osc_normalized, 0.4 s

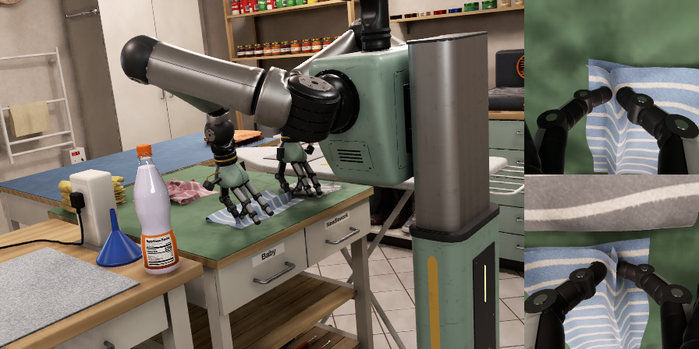R 460 -142 890, 1 14 -99, -100 1 -1, 7, tips 0 -14 144, 23 89 139, 0 11 145, -23 92 138. L 444 98 894, -1 -13 -99, 100 -1 -1, 3, tips 0 14 144, 23 -88 140, 0 -7 145, -23 -95 136. Base. Camera -604 1096 1347, 67 -70 -24, -74 -67 -10

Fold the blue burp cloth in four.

[-0.031, 0.001, -0.004, 0.000, 0.000, 0.000, 0.51, 0.000, -0.016, 0.002, 0.000, 0.031, -0.025, 0.000, 0.020, 0.001, 0.000, 0.029, -0.025, -0.031, 0.005, -0.001, 0.000, 0.000, 0.000, 0.51, 0.000, 0.020, -0.001, 0.000, -0.047, -0.035, 0.000, -0.025, -0.001, 0.000, -0.014, -0.014, 0.000, 0.000, 0.000]
